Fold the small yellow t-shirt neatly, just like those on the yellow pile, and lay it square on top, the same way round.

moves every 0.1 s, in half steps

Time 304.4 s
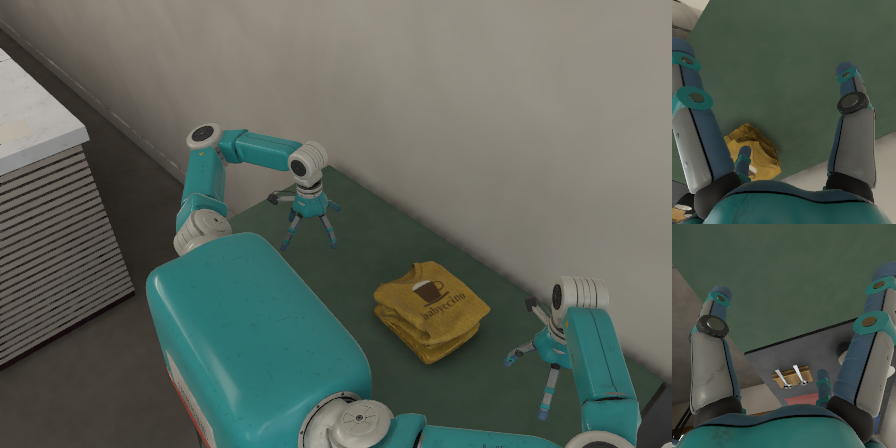C542 R588727395500600500592500460126t500427623i596500609m500573623r404500608e573676325 L478738509500600500428500569126t500573623i596500609m500427623r404500608e417698543

R493492486 L493490531
R493492488 L495492525
L497494515
hold
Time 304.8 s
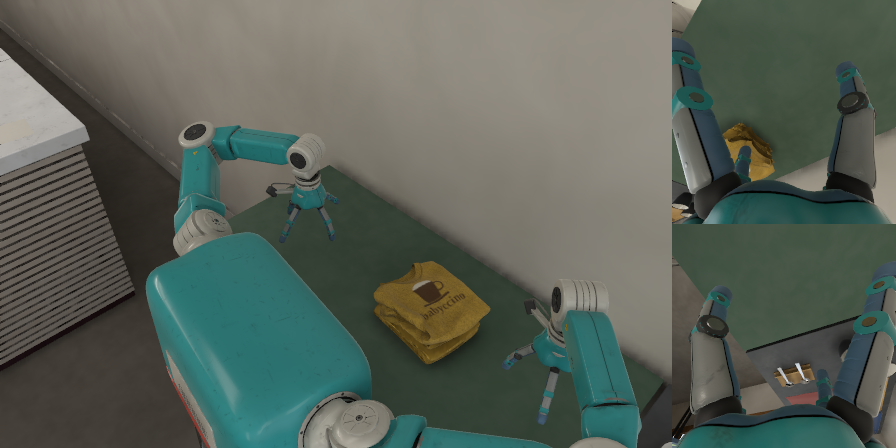C542 R587726393500600500592500460126t500427623i596500609m500573623r404500608e572676323 L477736513500600500428500569126t500573623i596500609m500427623r404500608e412696542

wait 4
L499498498
hold
hold
hold
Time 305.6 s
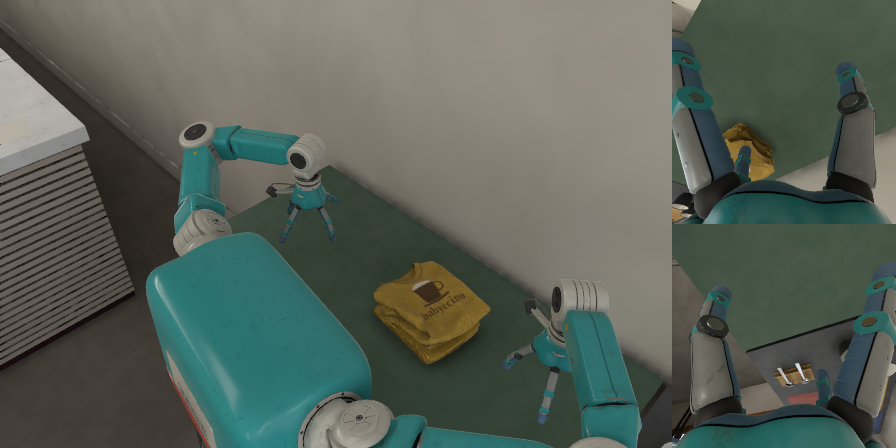C542 R588726394500600500592500460126t500427623i596500609m500573623r404500608e572676323 L477736513500600500428500569126t500573623i596500609m500427623r404500608e413696542

hold
hold
hold
hold
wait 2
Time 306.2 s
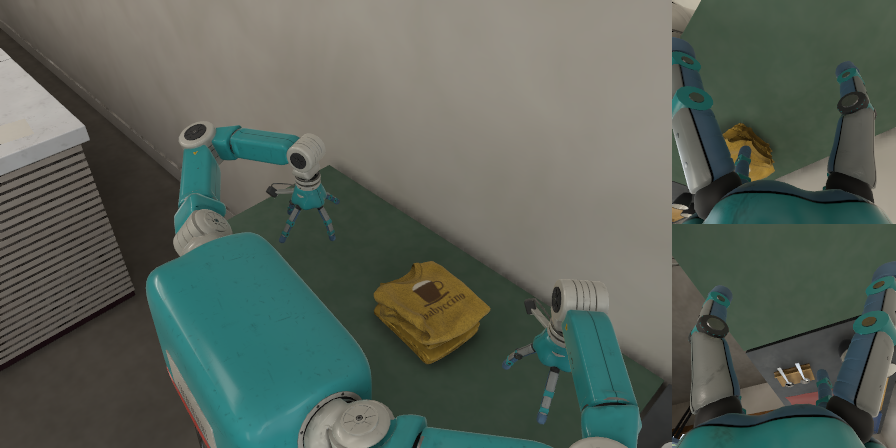C542 R588726394500600500592500460126t500427623i596500609m500573623r404500608e572676323 L477736513500600500428500569126t500573623i596500609m500427623r404500608e413696542

done
